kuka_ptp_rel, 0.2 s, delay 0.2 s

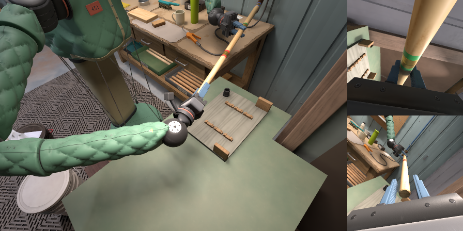R joints 66 58 -82 104 -6 45 -157, 731 -143 302, -1 100 -1, 59 1 81, 40. L joints 91 74 -120 124 -60 -33 -132, 734 310 294, 87 -50 0, 0 0 100, 25. Torso joints 756. Camera 909 -563 752, -37 48 -80, 85 51 -9

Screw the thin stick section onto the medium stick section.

R: PTP_REL {A1 0.00, A2 -0.06, A3 -0.03, A4 -0.06, A5 -0.05, A6 -0.04, A7 0.07}
R: GRIP(0.0)
L: GRIP(0.2)
